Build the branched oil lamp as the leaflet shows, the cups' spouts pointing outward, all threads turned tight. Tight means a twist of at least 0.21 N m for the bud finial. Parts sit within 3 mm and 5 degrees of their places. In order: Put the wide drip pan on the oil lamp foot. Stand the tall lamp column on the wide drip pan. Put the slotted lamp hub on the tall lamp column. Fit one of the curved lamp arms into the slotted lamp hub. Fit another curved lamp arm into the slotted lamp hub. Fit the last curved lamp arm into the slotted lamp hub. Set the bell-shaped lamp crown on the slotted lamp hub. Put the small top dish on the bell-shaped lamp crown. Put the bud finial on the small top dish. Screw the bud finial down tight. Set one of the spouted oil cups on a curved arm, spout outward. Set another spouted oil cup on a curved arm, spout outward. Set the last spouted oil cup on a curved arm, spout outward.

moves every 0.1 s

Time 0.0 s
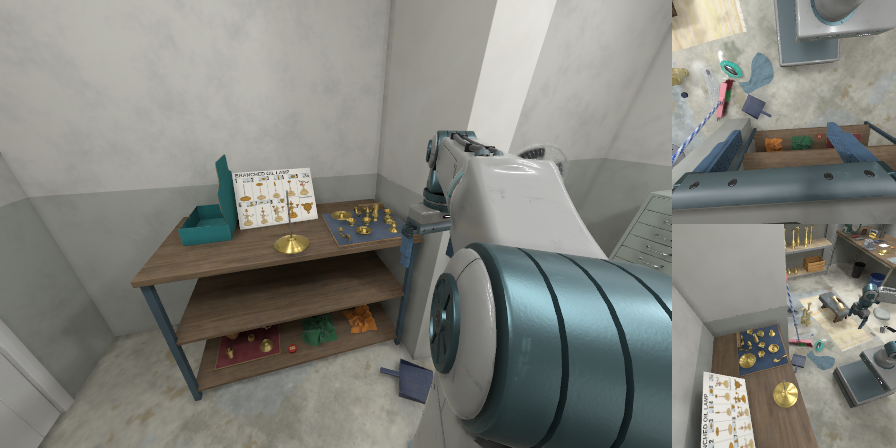C526 R550571351500600500404500472110e525526268 E483526

hold
R500498500
R500494500e500494500
R500488500e500487500
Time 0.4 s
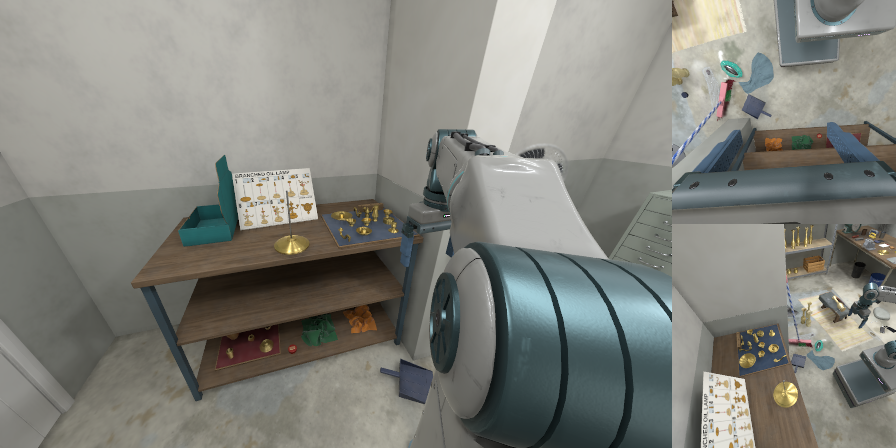C526 R550571351500600500404500472110e525526268 E483526

R500483500e500481500
R500478500e500479500
R500473500e500478501
R500474500e500478501
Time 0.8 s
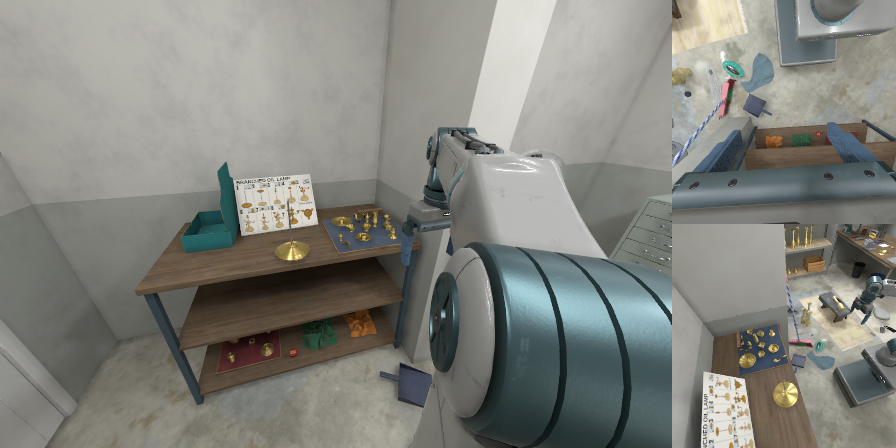C526 R550570351500600500404500472110e525526269 E483526

R500477500e500478500
R500478500e500478500
R500478500e500478500
R500478500e500478500
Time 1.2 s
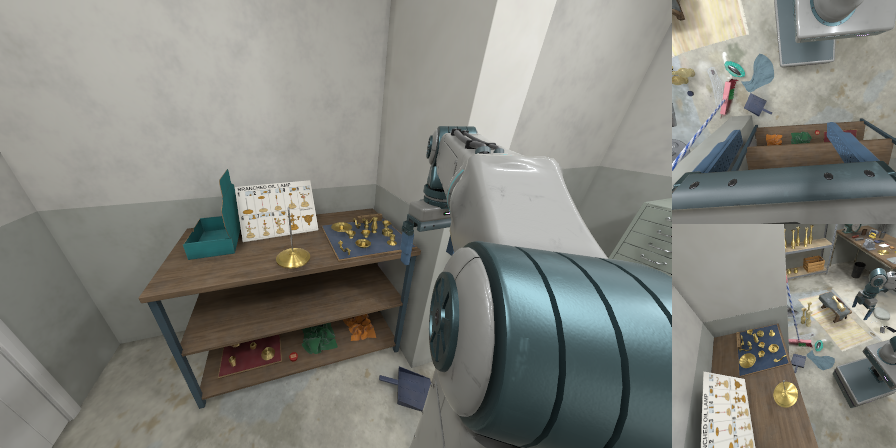C526 R550570351500600500404500472110e525528269 E483526

R500478500e500478500
R500478500e500478500
R500479500e500478500
R500478500e500478500
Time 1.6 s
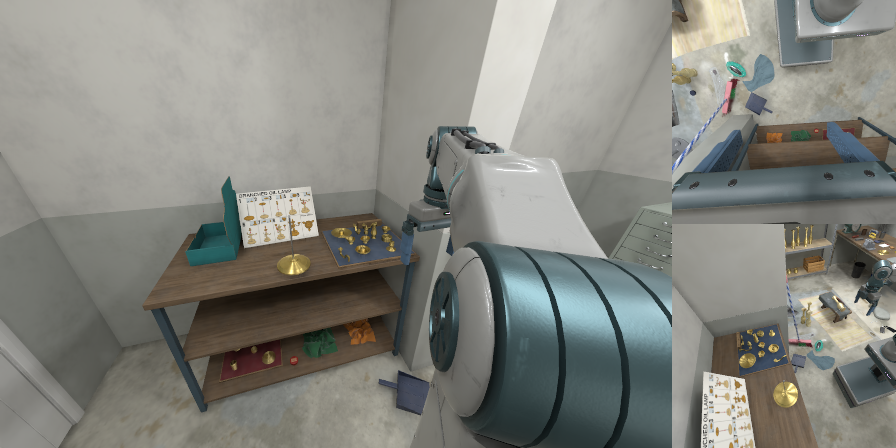C526 R550570351500600500404500472110e525528269 E483526

R500478500e500478500
R500479500e500478500
R500479500e500478500
R500479500e500478500
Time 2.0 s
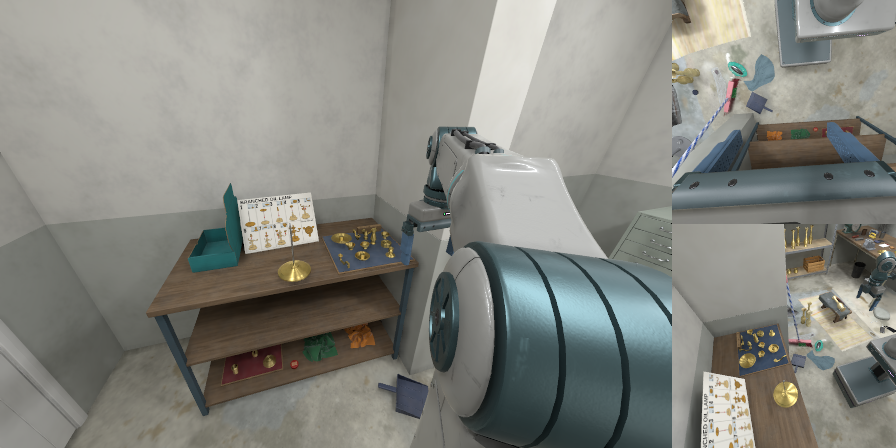C526 R550570351500600500404500472110e525528269 E483526

R500482500e500478499
R500487500e500481499
R500493500e500489499
hold
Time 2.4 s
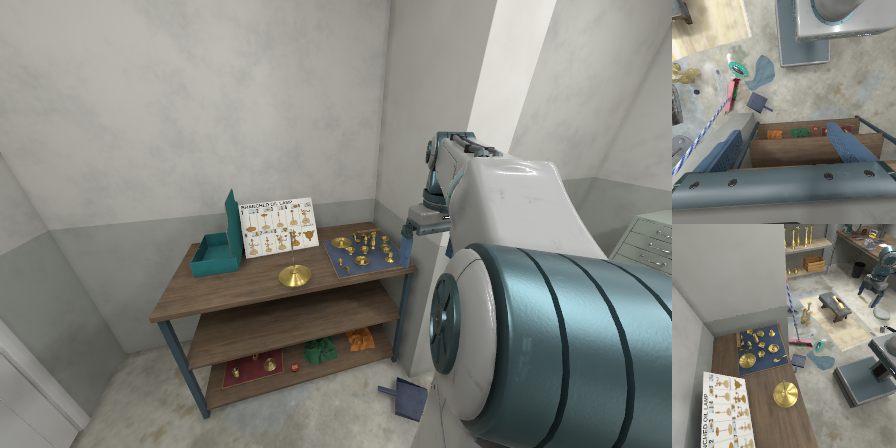C526 R550572351500600500404500472110e525527268 E483526

hold
hold
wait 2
B503500501
B513500503
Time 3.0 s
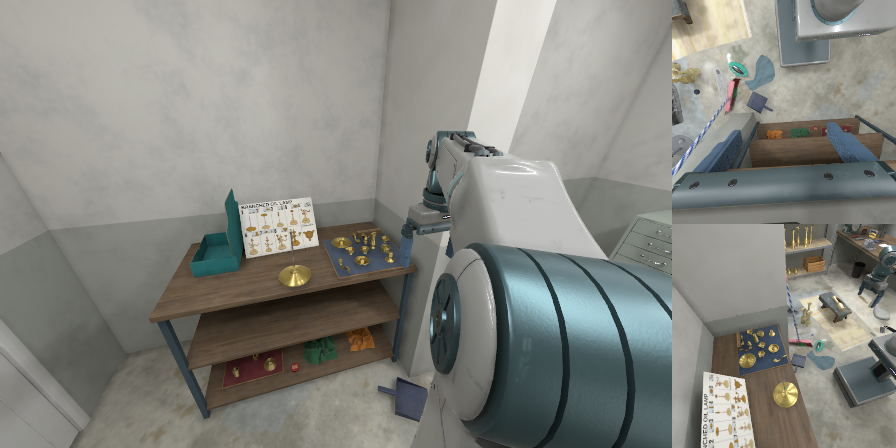C526 R550572351500600500404500472110e525526269 E483526

R500500501 B526500506
B538500508
B548500511
B556501513
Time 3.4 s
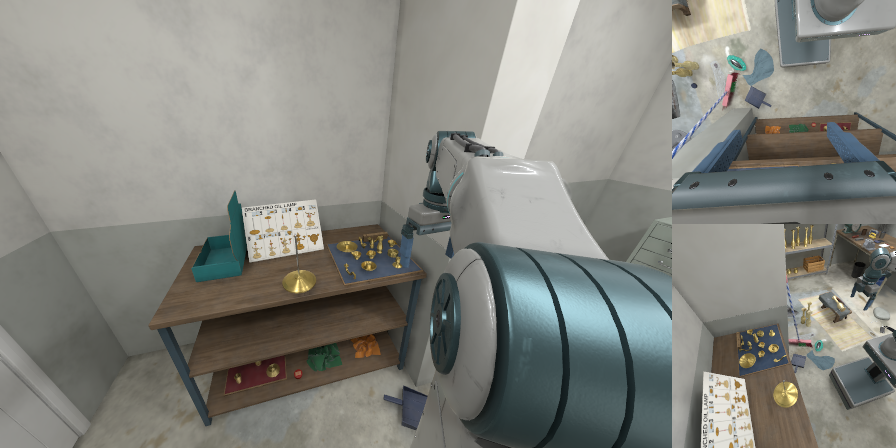C526 R550571351500600500404500472110e525526269 E483526

B562501514
B565501514
B565501513
B562501514
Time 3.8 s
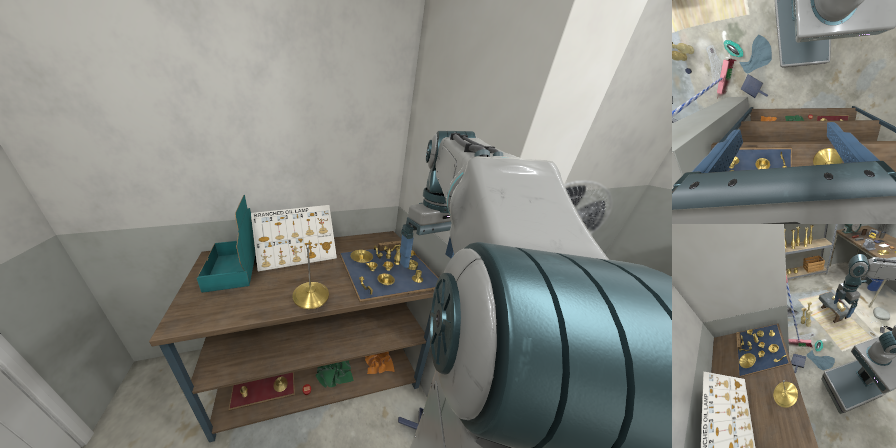C526 R550572351500600500404500472110e525526268 E483526

B557501512
B550501510
B540500508
B529500505
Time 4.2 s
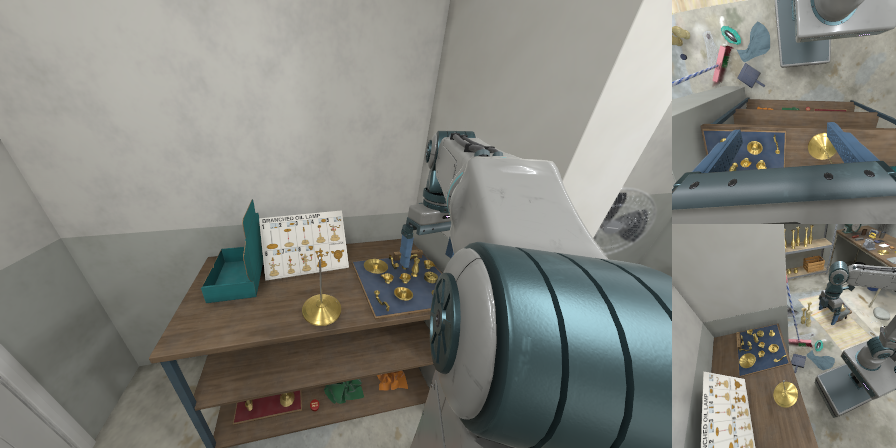C526 R550572351500600499404500472110e524526270 E483526

B516500503
B508500500
B510500494
B522500488
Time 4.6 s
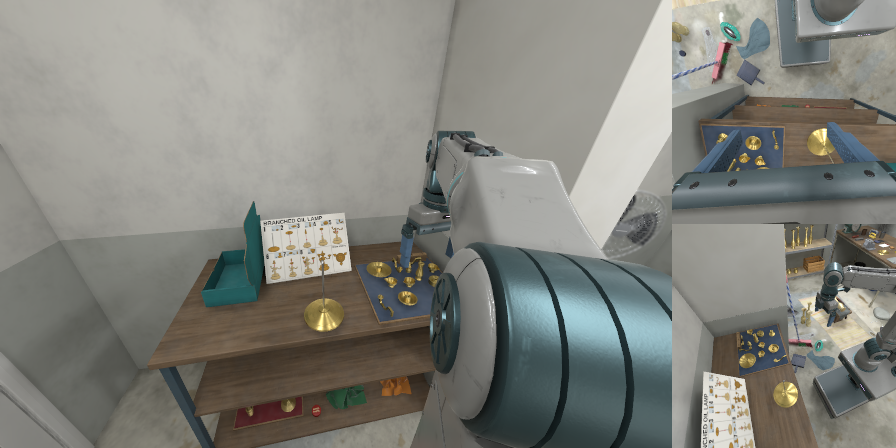C526 R550571351500600500404500472110e524526270 E483526

B535499481
B547499474
B555498470
R501500501 B561498468
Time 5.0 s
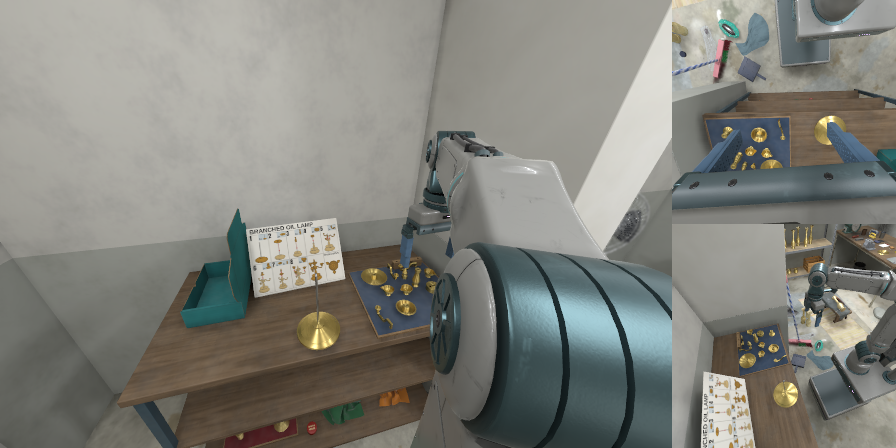C526 R550571351500600500404500472110e525526269 E483526

B564498466
B565498467
B563498467
B558498470
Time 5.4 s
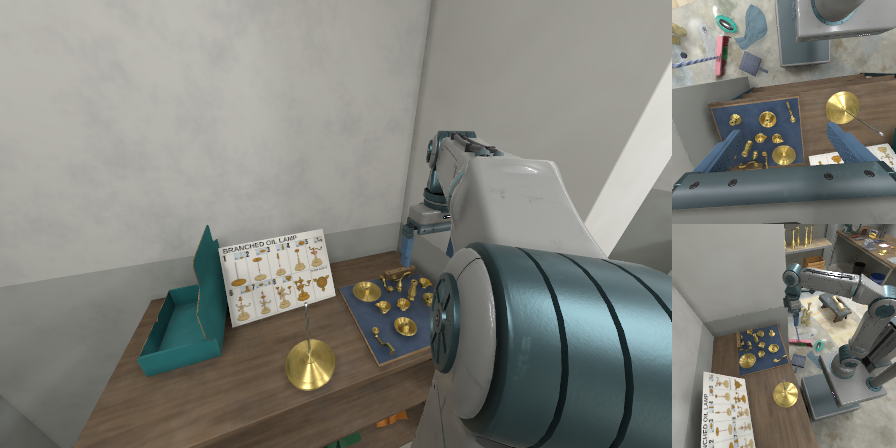C526 R550572351500600500404500472110e525526268 E483526

B550499474
B540499480
B529499485
B516500492
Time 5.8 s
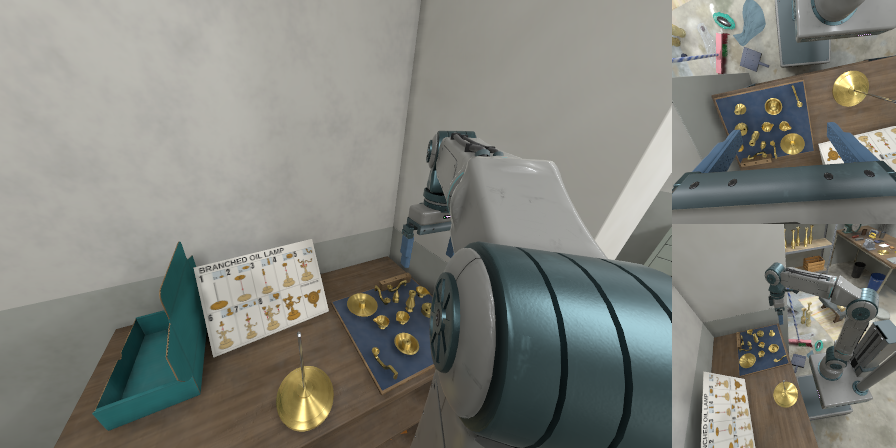C526 R550572351500600499404500472110e525526269 E483526

hold
hold
hold
R499500501
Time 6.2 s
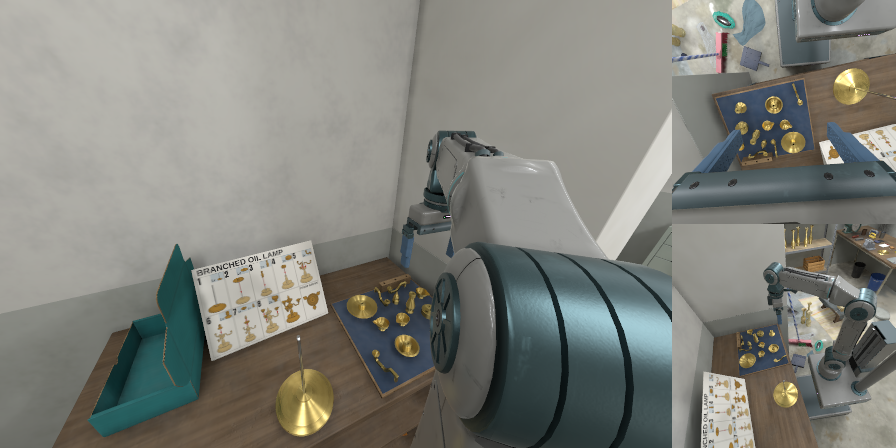C526 R550571351500600500404500472110e525526269 E483526

hold
hold
hold
hold
E498507
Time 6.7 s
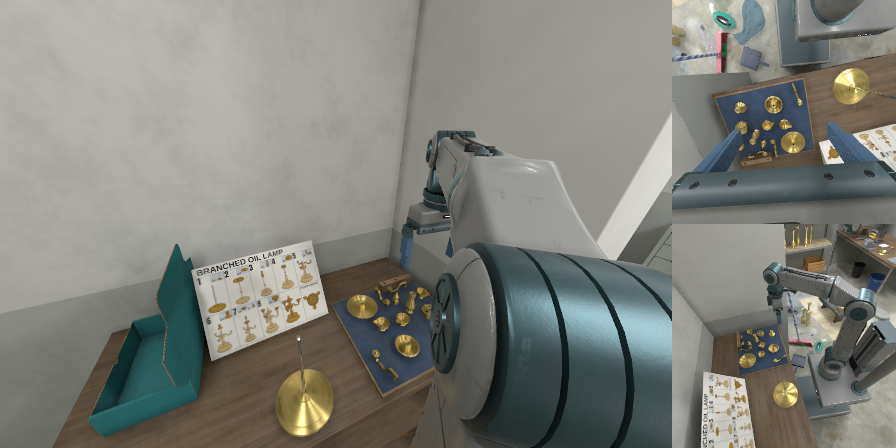C526 R550571351500600500404500472110e525526268 E483526

E491529
E482559
E474584
E472591
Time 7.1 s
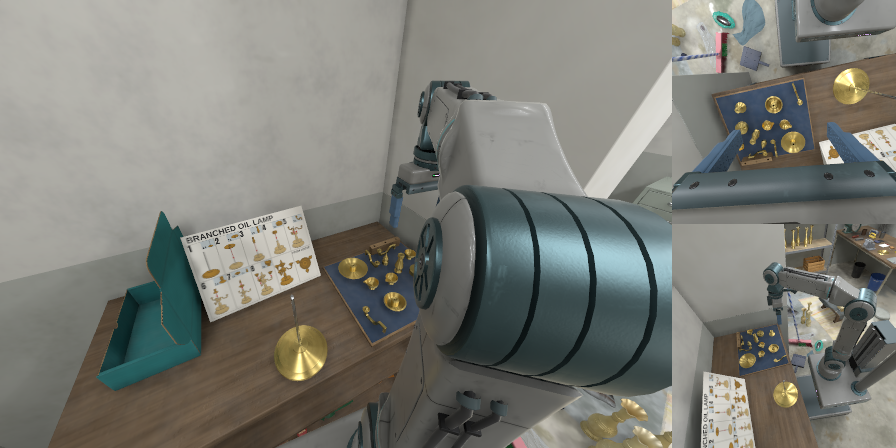C534 R545568355500600500405500468110e523523271 E481534

E477576
hold
hold
hold
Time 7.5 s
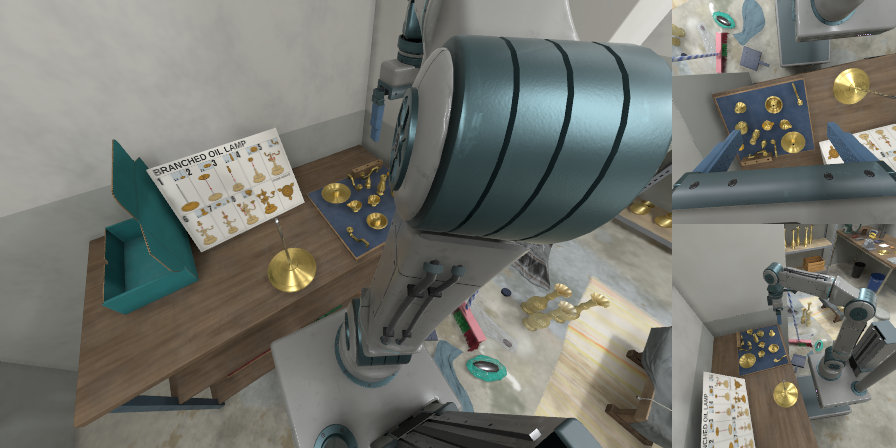C552 R532561362500600500409500459110e519516277 E475552

hold
hold
hold
hold
R496506504498496499497
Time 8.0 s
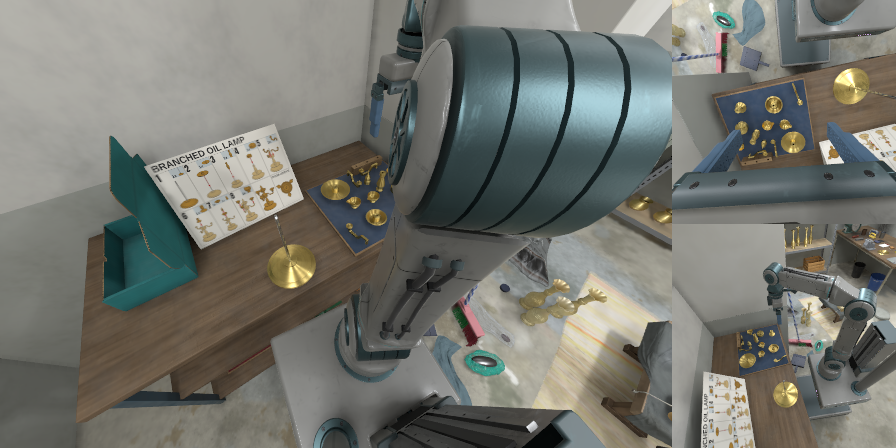C552 R532561363500600499409500459110e518516277 E475552

R491514510496491498500
R483526519494483496492
R478535525492477494484
R475540529490473492500
